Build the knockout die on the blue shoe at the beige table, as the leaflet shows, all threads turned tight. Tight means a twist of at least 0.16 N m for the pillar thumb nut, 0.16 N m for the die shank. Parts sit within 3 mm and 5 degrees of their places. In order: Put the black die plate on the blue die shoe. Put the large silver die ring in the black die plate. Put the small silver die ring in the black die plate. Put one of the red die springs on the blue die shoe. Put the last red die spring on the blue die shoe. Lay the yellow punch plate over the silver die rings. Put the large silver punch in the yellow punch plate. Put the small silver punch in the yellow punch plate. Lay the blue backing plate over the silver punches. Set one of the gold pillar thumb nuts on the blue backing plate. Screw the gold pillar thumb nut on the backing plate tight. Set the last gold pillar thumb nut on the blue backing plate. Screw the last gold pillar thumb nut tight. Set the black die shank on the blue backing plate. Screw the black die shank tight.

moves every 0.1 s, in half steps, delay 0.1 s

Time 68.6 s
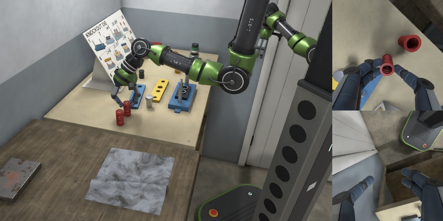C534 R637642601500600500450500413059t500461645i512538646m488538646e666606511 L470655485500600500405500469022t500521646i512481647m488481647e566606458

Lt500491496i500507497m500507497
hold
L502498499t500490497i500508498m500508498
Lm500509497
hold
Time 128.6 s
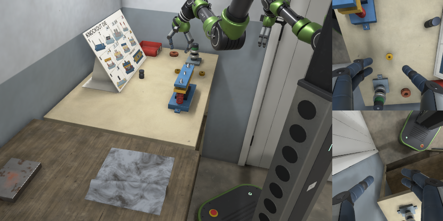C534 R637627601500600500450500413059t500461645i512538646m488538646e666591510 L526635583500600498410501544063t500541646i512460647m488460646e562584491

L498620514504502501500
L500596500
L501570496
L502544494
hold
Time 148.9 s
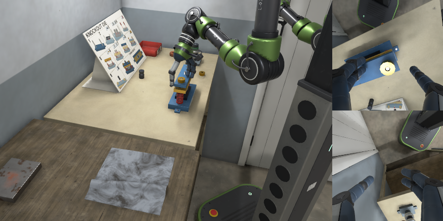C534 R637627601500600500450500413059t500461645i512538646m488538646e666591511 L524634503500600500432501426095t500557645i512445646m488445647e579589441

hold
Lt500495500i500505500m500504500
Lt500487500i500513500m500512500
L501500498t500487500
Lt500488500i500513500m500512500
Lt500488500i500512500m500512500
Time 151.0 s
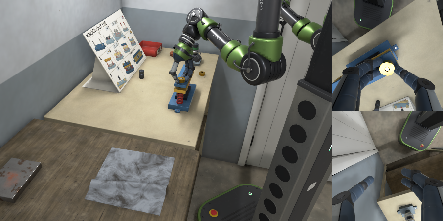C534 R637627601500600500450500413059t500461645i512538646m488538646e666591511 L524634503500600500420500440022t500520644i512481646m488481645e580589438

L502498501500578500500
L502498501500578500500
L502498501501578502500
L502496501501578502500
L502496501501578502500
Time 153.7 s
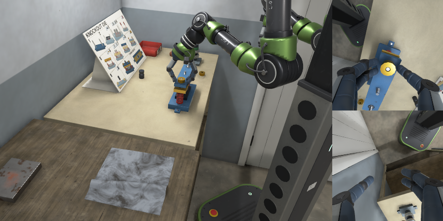C534 R637627601500600500450500413059t500461645i512538646m488538646e666591511 L525634503500600501400501491039t500528645i512472646m488473646e586586430

L501498496498372499500
L503498497498406499500
hold
L501498498498478499500
L501500498
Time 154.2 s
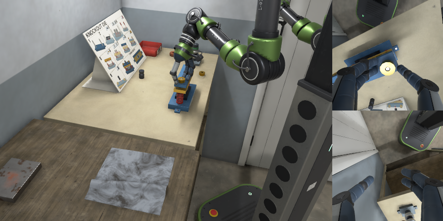C534 R637627601500600500450500413059t500461645i512538646m488538646e666591511 L525634503499600500433500426040t500529646i512472646m488472647e579589441

hold
hold
Lt500496500i500503501m500505500
Lt500488500i500511501m500513500
Lt500488500i500511500
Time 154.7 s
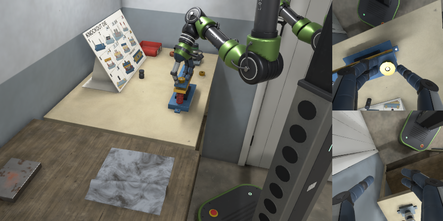C534 R637627601500600500450500413059t500461645i512538646m488538646e666591511 L524634503499600500435500424037t500527646i512473647m488473647e578589442

Lt500497499i500502499m500503499
Lt500492497i500504498m500504498
Lt500484493i500510496m500510495
L502498499500502500500t500478490i500516494m500516493
L502498499500520500500i500514495m500515494
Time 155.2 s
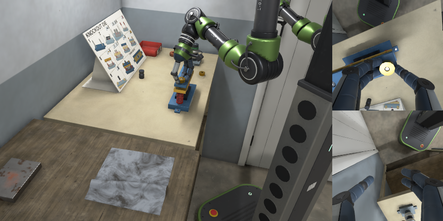C534 R637627601500600500450500413059t500461645i512538646m488538646e666591511 L524634503500600500435500424023t500521645i512480646m488481646e578589442

L502496499501540498500t500478491i500516494m500517494
L502496501501558498500t500479491
L502496501500566500500
L502496501500570500500
L502496501500570500500
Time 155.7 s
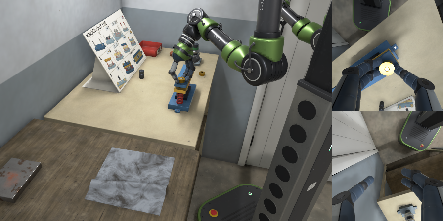C534 R637627601500600500450500413059t500461645i512538646m488538646e666591511 L524634503501600500416500446021t500520644i512481646m488482646e580589438

L502496501502570501500
L502496501502570501500
L502496499501572502500
L502496499501572502500
L502496499501570502500
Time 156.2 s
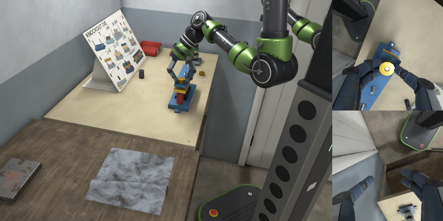C534 R637627601500600500450500413059t500461645i512538646m488538646e666591511 L524634503501600499401501490021t500520644i512481646m488482646e585586432

L502496501502570501500
L502496501502570501500
L502496501502570501500
L502496499502570501500
L502496501502566501500
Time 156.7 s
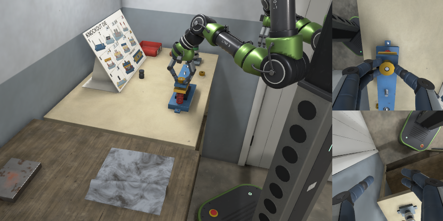C534 R637627601500600500450500413059t500461645i512538646m488538646e666591511 L524634503501600500407501536021t500520644i512480646m488482646e591584428

L502496501501548502500
L501496498501528502500
L501496498i500518493m500515494
L501498498500498500500
hold
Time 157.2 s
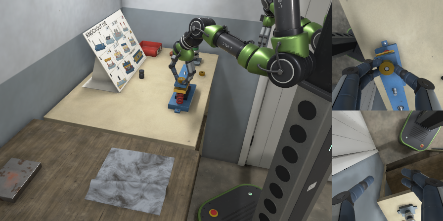C534 R637627601500600500450500413059t500461645i512538646m488538646e666591511 L524634503500600500419500558021t500520644i512480646m488482646e595583427

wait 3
Lt500484494i500515495m500513496
L502498499500500500500t500494498i500506498m500505498
Lt500501500i500499500m500499500
L501496498t500502500i500498500m500498500
L501484498t500503500i500497500m500497500
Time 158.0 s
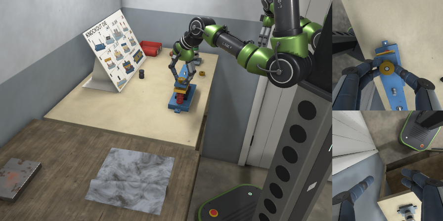C534 R637627601500600500450500413059t500461645i512538646m488538646e666591511 L525634503500600500417501556024t500521644i512479646m488481646e594583428

L503472503500502500500t500503500i500496500m500496500
L516464532t500511500i500490500m500487500
L530464567
L547472603t500508500m500491500
L554482628500498500500t500503500
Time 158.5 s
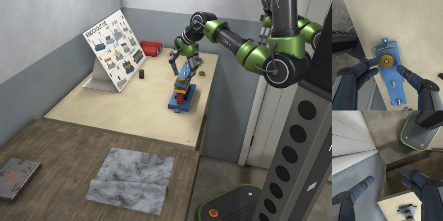C534 R637627601500600500450500413059t500461645i512538646m488538646e666591511 L526630507500600500417500556043t500530645i512470646m488471646e591584428

L561490641t500501501
L563494646t500501501
L565496646502498499500
L567498647
L565498646
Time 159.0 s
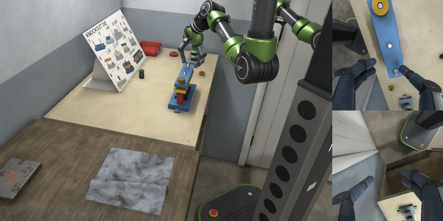C534 R637627601500600500450500413059t500461645i512538646m488538646e666591511 L537628533500600499417500555050t500534646i512468646m488467646e574590442

L565498646502498501500
L563500646
L564508644
L562530637
L555558625501498498500
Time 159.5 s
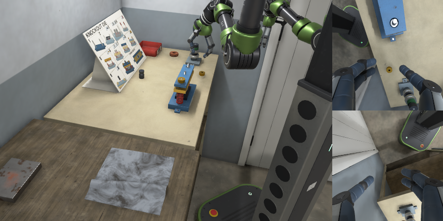C534 R637627601500600500450500413059t500461645i512538646m488538646e666591511 L550628562499600500416500554050t500534646i512468646m488467646e570590468

L544592598
L530614569
L518618537
L508606515
L503580503
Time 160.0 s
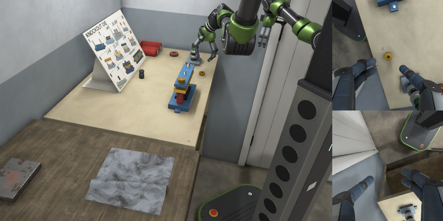C534 R637627601500600500450500413059t500461645i512538646m488538646e666591510 L558645582500600499416501553050t500534646i512468646m488467646e571586486

L501556498
L499532496
L499514496502500501500
hold
hold
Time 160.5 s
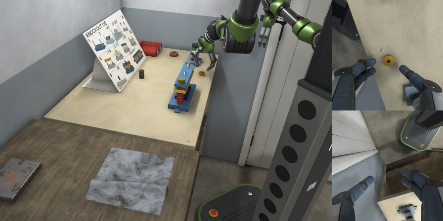C534 R637627601500600500450500413059t500461645i512538646m488538646e666591510 L558656582500600500416500554050t500534646i512468646m488467646e571585488

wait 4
L499498498
hold
hold
L499506498t500497499i500501500m500501500
L496516499t500490498i500506499m500507499
L496530499t500497499i500502500m500502500
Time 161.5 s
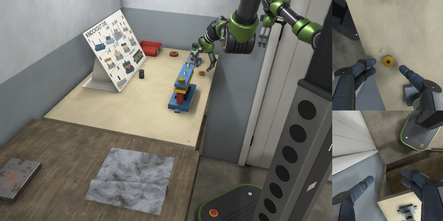C534 R637627601499600500450500413059t500461645i512538646m488538646e666591511 L558657582500600500416500554048t500533645i512468646m488467646e571585487

L494540500t500490498i500508499m500508499
L496540499t500503501i500499501m500499501
L499534498
L499522498
hold
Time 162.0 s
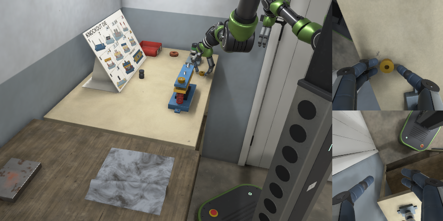C534 R637627601500600500450500413059t500461645i512538646m488538646e666591511 L557664582500600500416500554042t500530645i512471646m488471647e571585489

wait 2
L501498498
hold
Lt500496500i500504500m500505500
Lt500488500i500512500m500512500
Li500512500m500512500
Lt500495500i500504500m500504500
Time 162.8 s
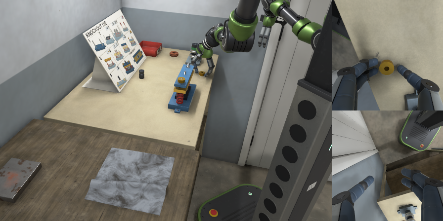C534 R637627601499600500450500413059t500461645i512538646m488538646e666591510 L557665582500600500416500554036t500527645i512474647m488474647e571585490

Lt500497499i500503499m500503499
Lt500493498i500505498m500506498
Lt500489496i500509497m500509497
hold
Lt500489496i500510497m500510497
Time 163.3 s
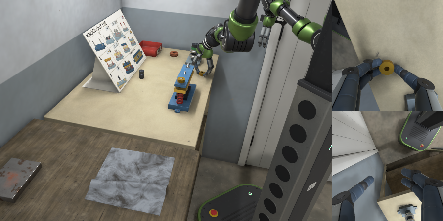C534 R637627601499600500450500413059t500461645i512538646m488538646e666591510 L557665582500600500416500554024t500521645i512479646m488480647e571585490

hold
hold
L501484498
L499466496
L495436490500494500500
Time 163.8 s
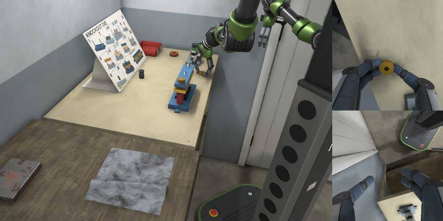C534 R637627601499600500450500413059t500461645i512538646m488538646e666591510 L557664582500600500416500554023t500520645i512480646m488480647e571585490

L488410476500486500500
L476392455500472500500
L464386431500456500500
L452394409501442498500
L444404392501430498500
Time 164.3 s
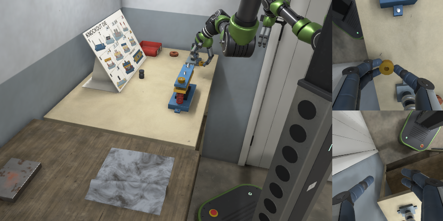C534 R637627601499600500450500413059t500461645i512538646m488538646e666591510 L554646576500600501408500540023t500520645i512480646m488480647e570587483

L437416381501422498500
L434426376498418499500
L433432374498416499500
L436440377498420499500
L444456392502434501500
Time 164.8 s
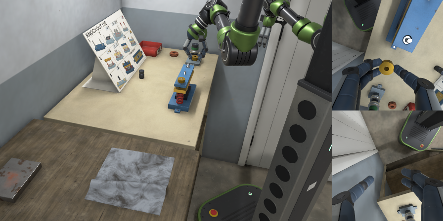C534 R637627601499600500450500413059t500461645i512538646m488538646e666591511 L541631553501600502401501489023t500520645i512480646m488480647e569590471

L454474414506450502500
L471496443502466501500
L484510470496478499500
L493514488492486498500
hold
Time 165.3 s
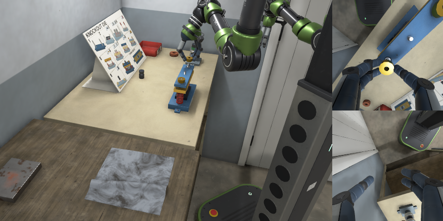C534 R637627601500600500450500413059t500461645i512538646m488538646e666591511 L534627540500600503408502461023t500520645i512480646m488480647e569591463

hold
hold
hold
hold
hold
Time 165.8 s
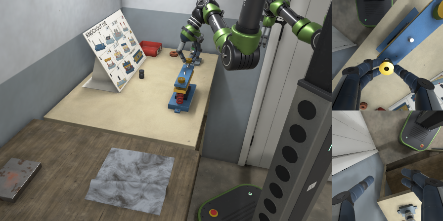C534 R637627601500600500450500413059t500461645i512538646m488538646e666591511 L534628540501600501409501459023t500520645i512480646m488480647e568590464

L502500499
hold
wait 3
L501500498
L499502498502500499500
L499506498
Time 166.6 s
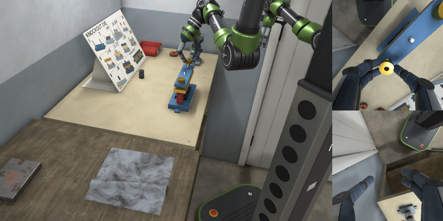C534 R637627601500600500450500413059t500461645i512538646m488538646e666591511 L534629540501600501409501459023t500520645i512480646m488480647e568590464

L499510498
L501512498
L501514498
L501514498
L501514498
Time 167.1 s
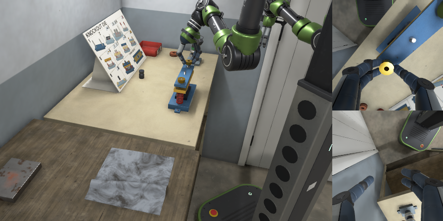C534 R637627601500600500450500413059t500461645i512538646m488538646e666591511 L534631540501600502409502459023t500520645i512480646m488480647e568590464

L501510498
hold
L501502498
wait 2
L501502498500540500500
L500502500500580500500
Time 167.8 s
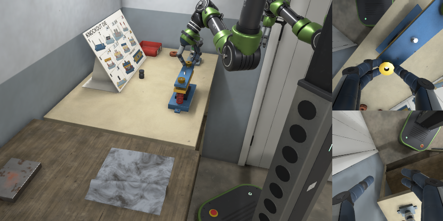C534 R637627601500600500450500413059t500461645i512538646m488538646e666591511 L534633540501600502409502459023t500520645i512480646m488480647e569590463

L500502500500614500500
L500502500500626500500
L500502500500630500500
L500502500502632501500
L502502501502632501500
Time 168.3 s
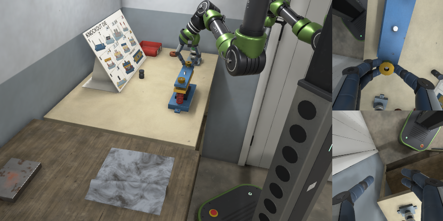C534 R637627601500600500450500413059t500461645i512538646m488538646e666591511 L534633541503600500403503523023t500520644i512480646m488480646e571591455

L502502501504626501500
L500500500504592501500
L500500500504554501500
hold
hold
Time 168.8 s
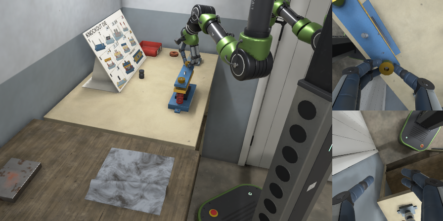C534 R637627601500600500450500413059t500461645i512538646m488538646e666591511 L534633541503600498442503582023t500520644i512480646m488480646e573590448

hold
hold
L501502498501500502500t500493498i500507498m500507498
L502502499503494505500t500498499i500502499m500503499
L505502497503476505500t500501500i500499500m500499500
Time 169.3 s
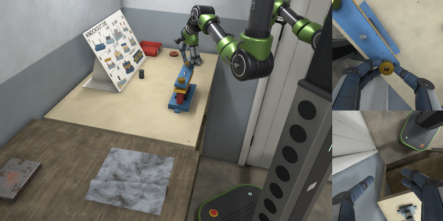C534 R637627601500600500450500413059t500461645i512538646m488538646e666591511 L534633541502600499445502583023t500520644i512479646m488480647e574590448

L506502495501452504500t500502500i500498500m500498500
L510502493499422502500t500503500i500497500m500497500
L515500492499400502500t500504500i500496500m500495500
L521498494499384502500t500513500i500488500m500487500
L526498497501378502500t500523500i500481500m500480500
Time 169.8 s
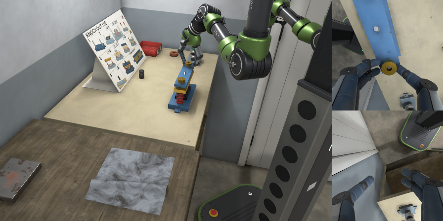C534 R637627601500600500450500413059t500461645i512538646m488538646e666591511 L536633540501600499416501554034t500527645i512476646m488476647e573590448

L527498506501380502500t500532498i500475500m500474500
L528496512501388502500t500529498i500476500m500476500
L524496517499406502500t500513500i500484500
L522496519500428500500t500501501
L523498515498456499500
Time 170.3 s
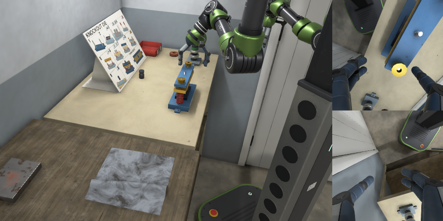C534 R637627601500600500450500413059t500461645i512538646m488538646e666591511 L541633542500600500402500482097t500561644i512446647m488446647e570591459

L523498513t500497501
L519500520
L511498533
L513498539t500495501
L522498540t500493501
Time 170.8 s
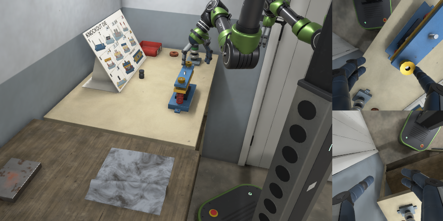C534 R637627601500600500450500413059t500461645i512538646m488538646e666591511 L543633546500600499405500468100t500562645i512445647m488444647e569590466

L532500526t500492501
L540500507t500491501
L542500485t500492501
L539500466t500493501
L527500450
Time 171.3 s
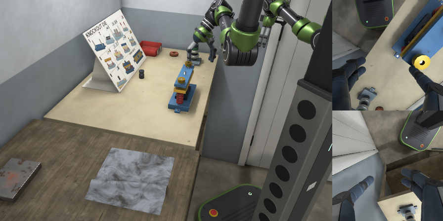C534 R637627601500600500450500413059t500461645i512538646m488538646e666591510 L549633550500600500405500470092t500554646i512445647m488444647e570590470

L513502441
L495500446t500503500
L482502455501498498500t500506500
L469502472t500508500
L461502491t500510499
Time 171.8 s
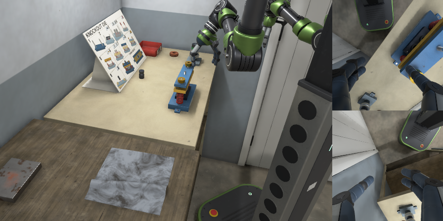C534 R637627601499600500450500413059t500461645i512538646m488538646e666591510 L551633541500600499405500469087t500549646i512445647m488444647e570591462

L459500513t500510499
L460500530t500510498
L469498549t500509498
L483498558t500503499
L503500553t500498500
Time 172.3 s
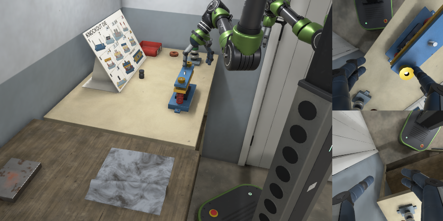C534 R637627600500600500450500413059t500461645i512538646m488538646e666591511 L544633543501600499406500467102t500564644i512445647m488444647e569590464

L519500541t500495501
L531498522t500494501
L537498502t500494502
L537498482
L535500466t500494501
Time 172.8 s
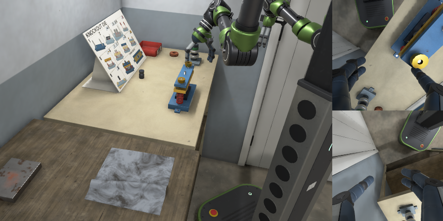C534 R637627601499600500450500413059t500461645i512538646m488538646e666591510 L548633551500600500405500469098t500560645i512445647m488444647e569590471

L525500451
L516502438498496499500
L497502441
L481502451t500506500
L465502469t500508500
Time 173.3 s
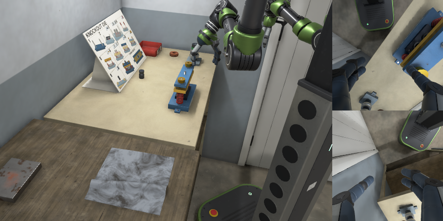C534 R637627601499600500450500413059t500461645i512538646m488538646e666591510 L552633543500600500405500470088t500550646i512445647m488444647e570591463

L459502490t500509499
L457502512t500509499
L462500530t500509499
L471498548t500506499
L484498554
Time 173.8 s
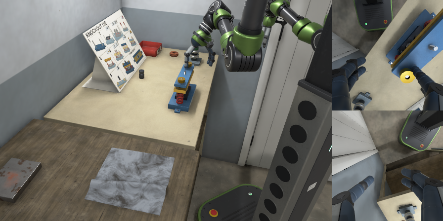C534 R637627601500600500450500413059t500461645i512538646m488538646e666591511 L545634541500600499405500467101t500563645i512445647m488444647e570591462

L504498551t500496500
L517498541t500494501
L531498524t500493501
L537498502t500493501
L538498484t500493501
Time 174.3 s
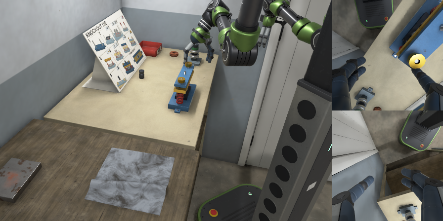C534 R637627601500600500450500413059t500461645i512538646m488538646e666591511 L546634550500600499405500469099t500561645i512445647m488444647e569590470

L535500466t500494501
L525500451
L514502439
L496502443t500503500
L481502453t500506499
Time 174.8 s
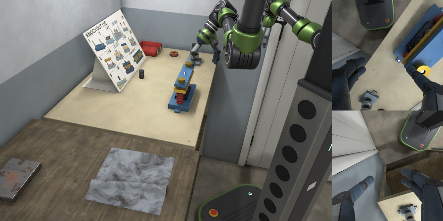C534 R637627601499600500450500413059t500461645i512538646m488538646e666591510 L552633545500600500405500470087t500549646i512445647m488444647e570590465

L467502470t500508499
L459502490t500509499
L457502512t500510499
L461500528t500510499
L470498533t500509499
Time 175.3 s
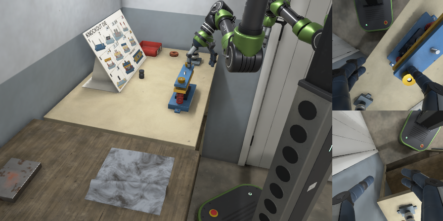C534 R637627601499600500450500413059t500461645i512538646m488538646e666591511 L547634540500600499405500467095t500557646i512445647m488444647e570591461

Lt500502499
Lt500498500
Lt500496500
Lt500495501
Lt500494501
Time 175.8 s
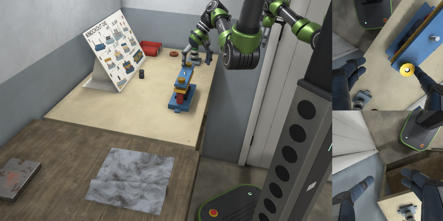C534 R637627601500600500450500413059t500461645i512538646m488538646e666591511 L544634544500600499405500468101t500563644i512445647m488444647e569590465

L502498501t500492502
L502498515t500491502
L504500530t500491502
L512500539t500490502
L522500538t500489502
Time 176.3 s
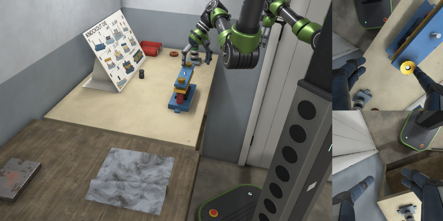C534 R636627601500600500450500413059t500461645i512538646m488538646e666591511 L543634546500600500405500469100t500562645i512445647m488444647e569590466

L533498522t500489501
L541500504t500490501
L541498483
L535498466t500496500
L524500455t500500499
